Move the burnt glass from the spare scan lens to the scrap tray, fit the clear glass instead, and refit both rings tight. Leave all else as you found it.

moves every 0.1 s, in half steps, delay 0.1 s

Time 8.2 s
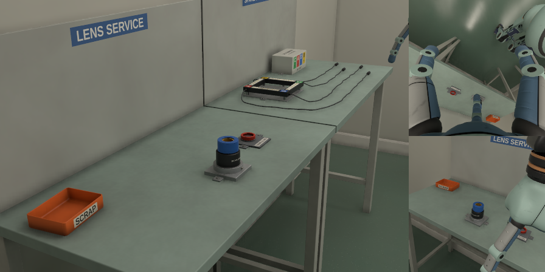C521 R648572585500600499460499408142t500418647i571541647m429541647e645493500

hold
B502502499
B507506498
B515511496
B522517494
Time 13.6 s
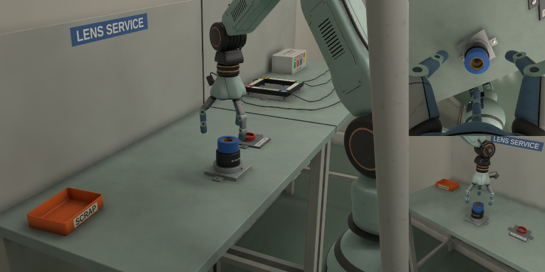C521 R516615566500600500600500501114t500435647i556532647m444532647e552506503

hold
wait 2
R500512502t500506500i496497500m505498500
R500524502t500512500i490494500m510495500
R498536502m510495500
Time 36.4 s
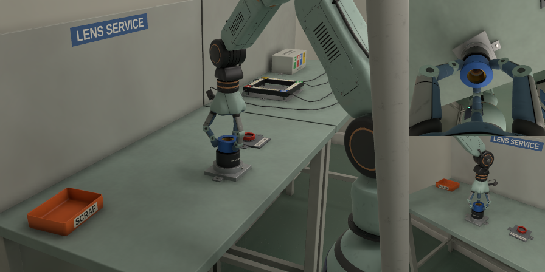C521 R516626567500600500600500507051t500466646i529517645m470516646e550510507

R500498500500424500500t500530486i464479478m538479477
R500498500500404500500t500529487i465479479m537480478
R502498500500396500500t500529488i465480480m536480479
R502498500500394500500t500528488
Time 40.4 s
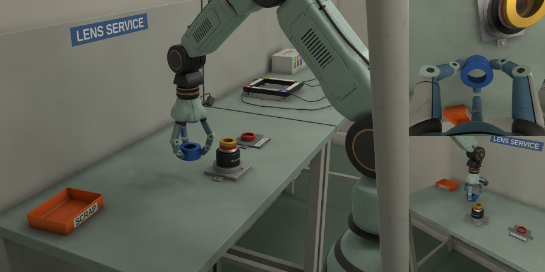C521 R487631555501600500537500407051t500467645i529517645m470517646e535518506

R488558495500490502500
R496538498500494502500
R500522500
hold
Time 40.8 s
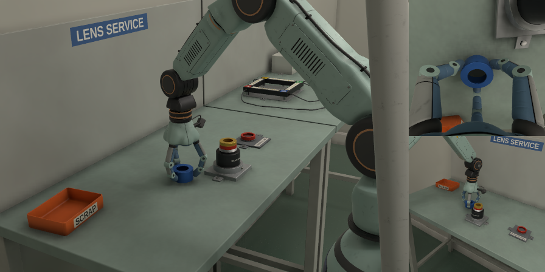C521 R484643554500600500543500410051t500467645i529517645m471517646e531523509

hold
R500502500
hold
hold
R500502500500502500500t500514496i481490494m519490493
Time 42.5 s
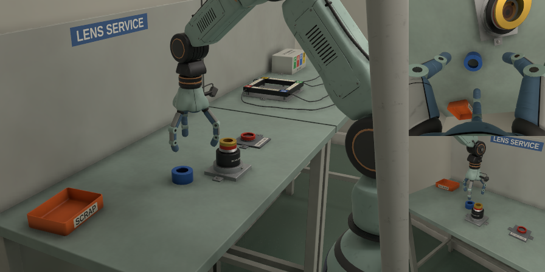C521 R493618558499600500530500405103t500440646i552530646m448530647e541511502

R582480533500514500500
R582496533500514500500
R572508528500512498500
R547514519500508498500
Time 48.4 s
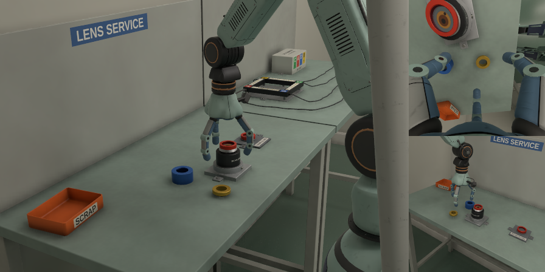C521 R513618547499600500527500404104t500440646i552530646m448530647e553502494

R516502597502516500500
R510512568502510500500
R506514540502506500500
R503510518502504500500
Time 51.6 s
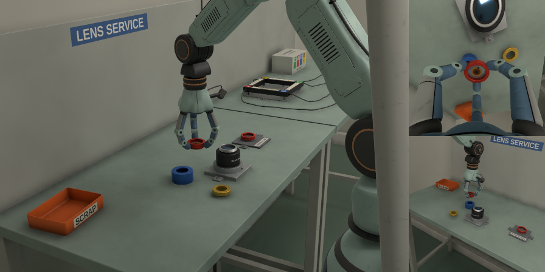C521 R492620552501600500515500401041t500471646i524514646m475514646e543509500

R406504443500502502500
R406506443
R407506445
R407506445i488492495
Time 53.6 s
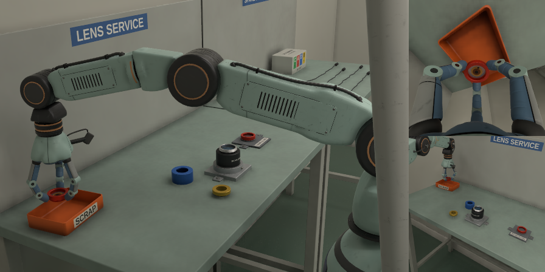C521 R414632506500600500512500401041t500471646i525514646m475514646e498558485

R504514504
R508530508
R508542508
R504548506
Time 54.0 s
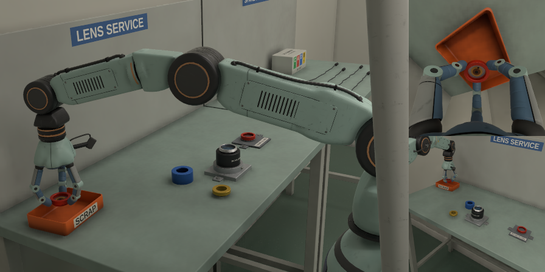C521 R416637507500600500512500401041t500471646i525514646m475514646e498558486

R502540502
R500526500
R500510500
hold
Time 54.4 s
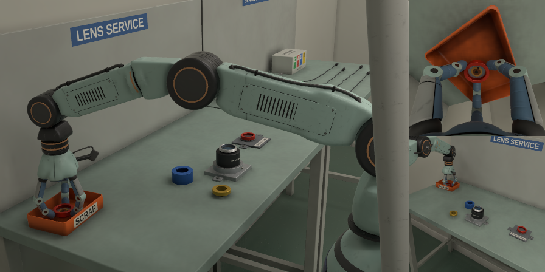C521 R416643508500600500512500401041t500471646i525514646m475514646e498560486

hold
Rt500507498i490494496m510494497
R500500500500502500500t500502499i497498499m503498499
Rt500499500i501501500m499501500
R500498500t500497500i503502500m498502500
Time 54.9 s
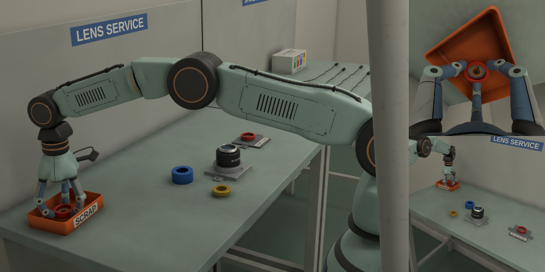C521 R416643508500600500511500401042t500471646i525514646m474514646e498560486

R500486500t500495500i504502500m496503500
R500468500t500494500i506503500m495503500
R500452500t500496500m496502500
R504448504500502500500i503502500
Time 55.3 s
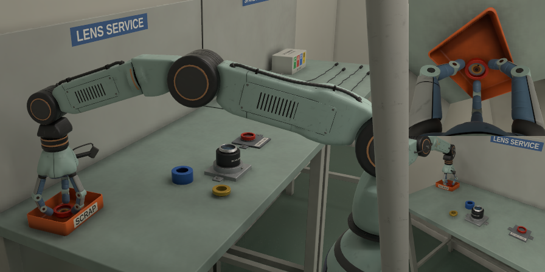C521 R416639508500600500511500401054t500464646i530517646m470518646e498557486

R521454521500504500500
R540470540500508500500
R560480559498510500500
R572486572498512500500
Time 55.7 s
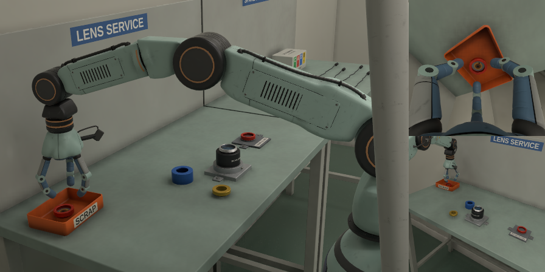C521 R422630514500600500507500400057t500464646i532518646m468518646e504545490

R577490576500514500500
R577494576502514498500
R577496576500512498500
R577498578500512500500
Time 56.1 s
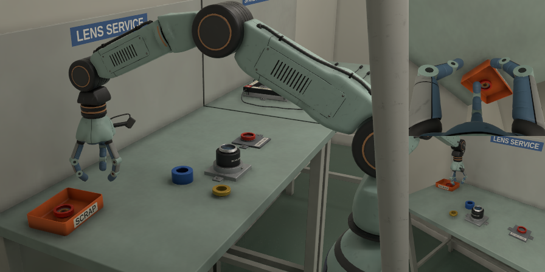C521 R439628530500600500496500400057t500464646i532518646m468518646e514534497

R579500579500512500500
R577500576500512498500
R577500576502514498500
R579502577502514498500
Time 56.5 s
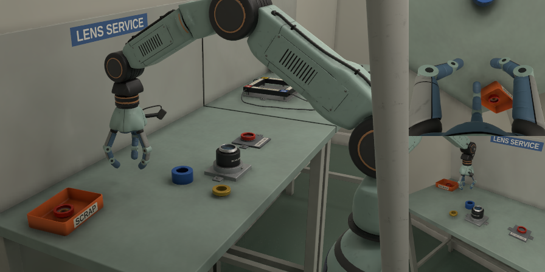C521 R456628547500600499487499401057t500464646i532518646m468518646e523528504

R577502578500512500500
R577504576500512500500
R577504576500514500500
R579504577502514498500
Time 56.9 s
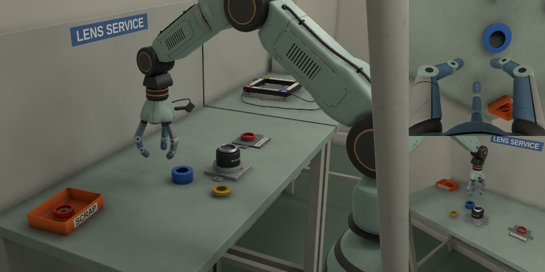C521 R471629562499600499478499402057t500464646i532518646m468518646e528526510

R579504577502512498500
R577504576500512500500
R577504578500514500500
R579506577500514500500
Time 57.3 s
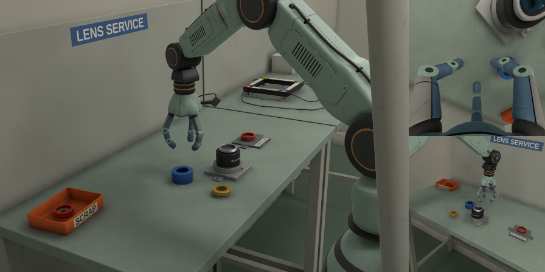C521 R490629581499600499467499406057t500464646i532518646m468518646e537528520

R577506576502512498500
R577508576502512498500
R577508578500514500500
R579508577500514500500
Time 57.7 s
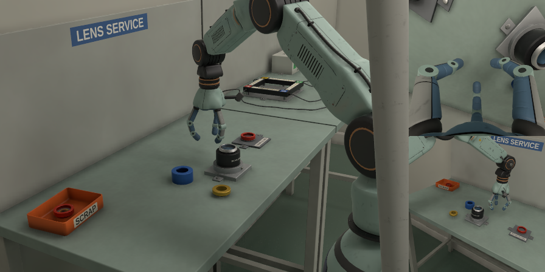C521 R507631598500600500458500409057t500464646i532518646m468518646e544533529

R579508577502512500500
R577508574502512500500
R575510574500512500500
R568512568500512498500
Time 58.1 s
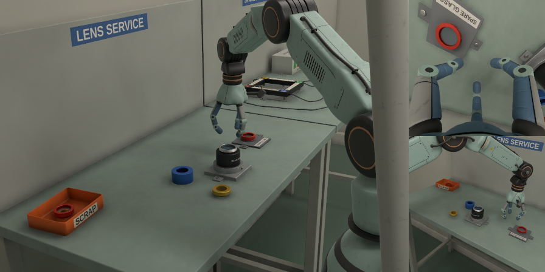C521 R524633615499600500450499414057t500464646i532518646m468518646e552542539

R549512549502510498500
R530510528502506500500
R515506513
hold
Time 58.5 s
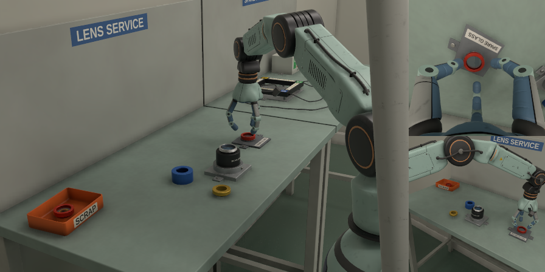C521 R534635624500600500444500417057t500464646i532518646m468518646e556549544

hold
hold
hold
R498506502t500495500i504502500m496502500
R498514504
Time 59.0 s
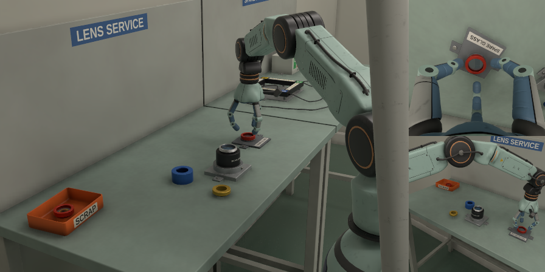C521 R534635624500600500444500417057t500463646i532518646m468518646e556549544

R500524504
R500532502
R500528500
R500518500
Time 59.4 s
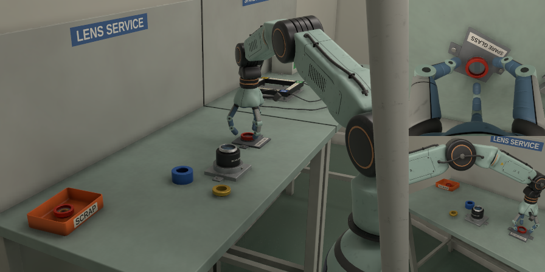C521 R534640625500600500444500417065t500459646i535520646m465520646e556552545

hold
hold
hold
Rt500511500i490494500m510494500
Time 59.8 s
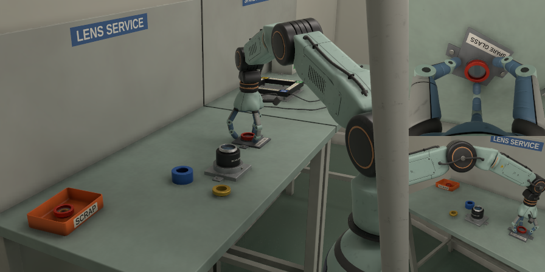C521 R534642625500600500444500417066t500459646i536520646m465520646e556553545

R500500500500502500500
Rt500511500i490494500m510494500
Rt500501500i498499500m502499500
Rt500504499i494497498m506497498
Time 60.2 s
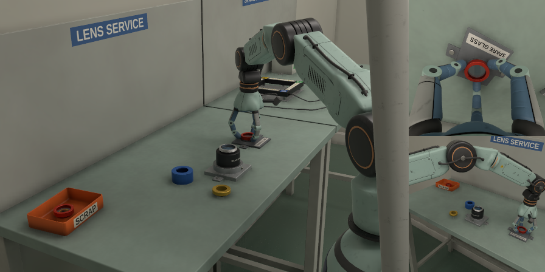C521 R534642625500600500444500417045t500469646i527515647m474515647e556553545

Rt500508497i489494495m511494495
Rt500510497i487493495m514492495
hold
Rt500509497m512493496
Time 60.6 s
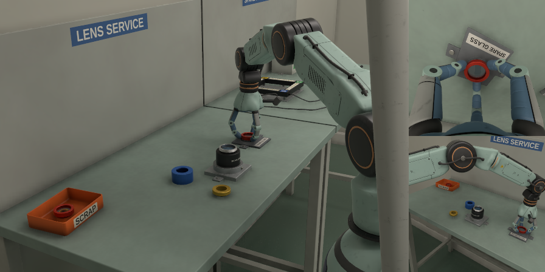C521 R534642625500600500444500417042t500470646i525514646m475514646e556553545

hold
R500498500
R500490500
R498478494500496500500
R490466475500488500500
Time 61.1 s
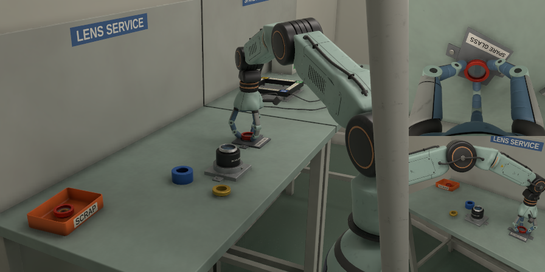C521 R534641625500600500444500417042t500470646i525514646m475514646e556551545

R483458451500480500500
R478456429500472500500
R475458417500468500500
R473462409500466498500
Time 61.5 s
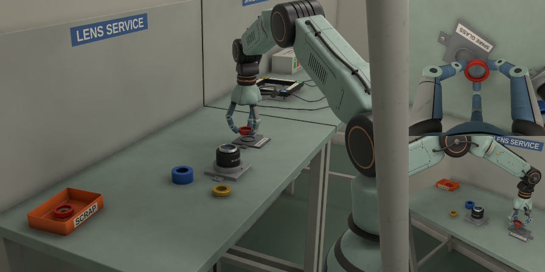C521 R530632613500600500459500409042t500470646i525514646m475514646e553533534

R471466410498466498500
R471470410498468500500
R470472408498468500500
R470474406498466500500
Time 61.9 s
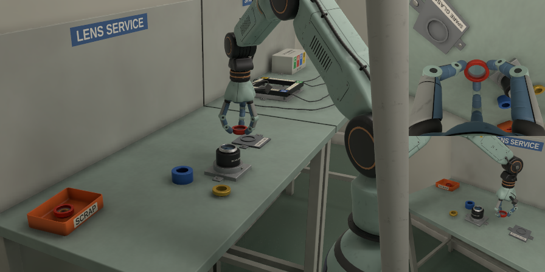C521 R524626596500600501480501402042t500470646i525514646m475514646e552522524

R470478406498466500500
R471486412500468500500
R475494421500472498500
R483504445498480498500
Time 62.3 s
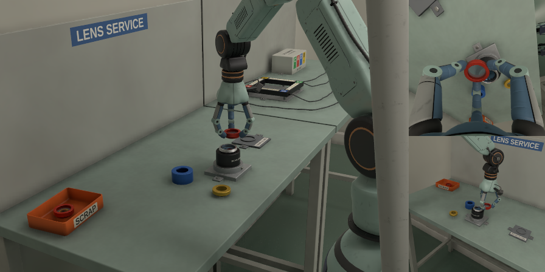C521 R518621575500600501506501400042t500470646i525514646m475514646e551511510

R490510469498488500500
R495508488
R500502498498498500500
R500500500
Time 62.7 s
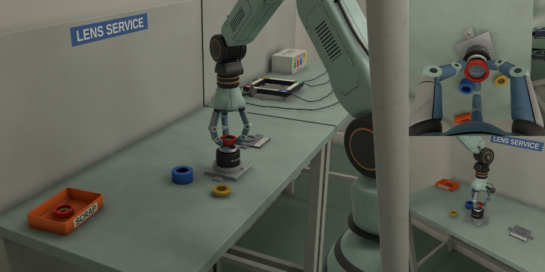C521 R516623566500600500516500401042t500470646i525514646m475514646e550508506

hold
hold
hold
R500506500
R500514500
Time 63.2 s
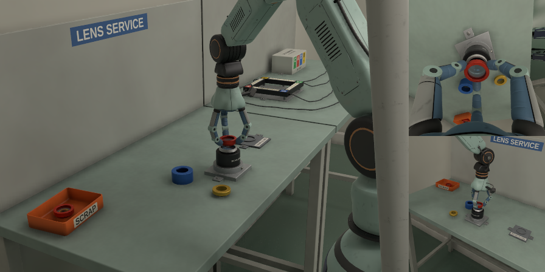C521 R516623566500600500517500401042t500470646i525514646m475514646e550509506

R500516500
R500514500
R500510500
R500508500
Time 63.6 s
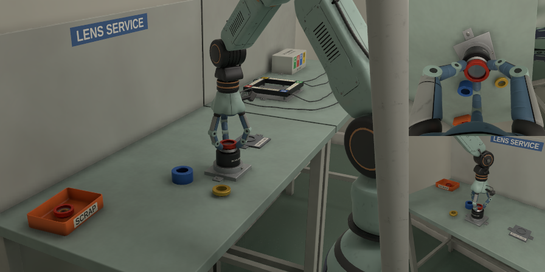C521 R516626566500600500517500401042t500470646i525514646m475514646e549510507

hold
R500502500
hold
hold
R500502500500502500500t500507498i491496498m509494497
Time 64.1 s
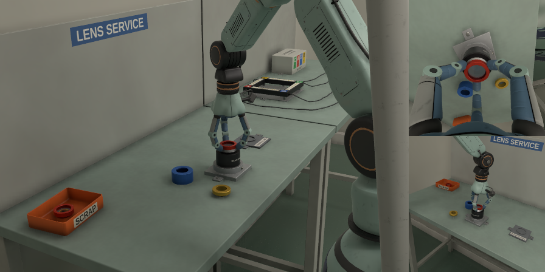C521 R516627566500600500517500401042t500471646i526514646m475514646e549510507

R500500500t500502499i497499499m503498499
R500500500500502500500t500499500i501500500m499500500
R500498500t500497500i503501500m497502500
R500486500t500495500i504502500m496502500
